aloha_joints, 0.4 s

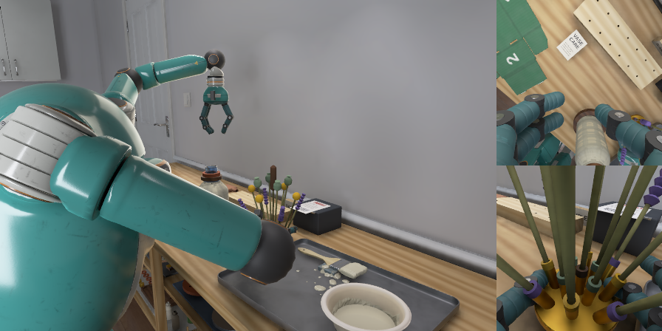R joints 75 18 -94 86 142 35 11, 470 222 34, 54 81 -22, 84 -52 14, 71, tips 0 -39 147, 12 67 147, -12 32 148. L joints 95 115 -66 101 -69 101 -12, 352 509 323, -1 0 -100, 92 -40 -1, 30, tips 0 24 146, 12 -22 147, -12 -23 147. Torso joints 454. Base. Camera 211 -711 447, 20 96 -21, 98 -21 -3
[1.663, 2.005, -1.157, 1.760, -1.208, 1.771, -0.203, 0.24, 0.000, 0.024, 0.146, 0.012, -0.022, 0.147, -0.012, -0.023, 0.147, 1.315, 0.314, -1.633, 1.506, 2.471, 0.618, 0.197, 0.56, 0.000, -0.039, 0.147, 0.012, 0.067, 0.147, -0.012, 0.032, 0.148, 0.454, 0.000, 0.000, 0.000]

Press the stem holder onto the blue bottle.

[1.663, 2.005, -1.157, 1.760, -1.208, 1.771, -0.203, 0.24, 0.000, 0.024, 0.146, 0.012, -0.022, 0.147, -0.012, -0.023, 0.147, 1.316, 0.314, -1.633, 1.506, 2.473, 0.618, 0.197, 0.45, 0.000, -0.029, 0.146, 0.012, 0.067, 0.147, -0.012, 0.017, 0.145, 0.454, 0.000, 0.000, 0.000]
